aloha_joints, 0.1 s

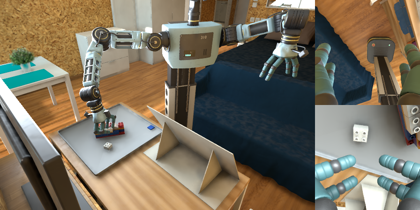R joints 13 102 -53 89 -54 49 4, 340 -537 99, 13 24 -96, -87 50 1, 29, tips 19 -23 109, 19 23 109, -19 23 109, -19 -23 109. L joints 119 42 -103 86 -70 98 -47, 509 214 393, 0 0 -100, 0 -100 0, 112, tips 19 66 131, 19 -66 131, -19 -66 131, -19 66 131. Torso joints 772. Base. Camera 1164 -471 733, -83 19 -52, 23 97 -2
[2.072, 0.732, -1.797, 1.493, -1.213, 1.714, -0.826, 1.00, 0.019, 0.066, 0.131, 0.019, -0.066, 0.131, -0.019, -0.066, 0.131, -0.019, 0.066, 0.131, 0.225, 1.777, -0.923, 1.560, -0.945, 0.854, 0.066, 0.26, 0.019, -0.023, 0.109, 0.019, 0.023, 0.109, -0.019, 0.023, 0.109, -0.019, -0.023, 0.109, 0.772, 0.000, 0.000, 0.000]

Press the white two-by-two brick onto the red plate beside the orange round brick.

[2.072, 0.734, -1.797, 1.496, -1.213, 1.714, -0.825, 1.00, 0.019, 0.066, 0.131, 0.019, -0.066, 0.131, -0.019, -0.066, 0.131, -0.019, 0.066, 0.131, 0.195, 1.660, -0.871, 1.489, -1.043, 0.825, 0.197, 0.26, 0.019, -0.023, 0.108, 0.019, 0.023, 0.109, -0.019, 0.022, 0.108, -0.019, -0.023, 0.109, 0.772, 0.000, 0.000, 0.000]
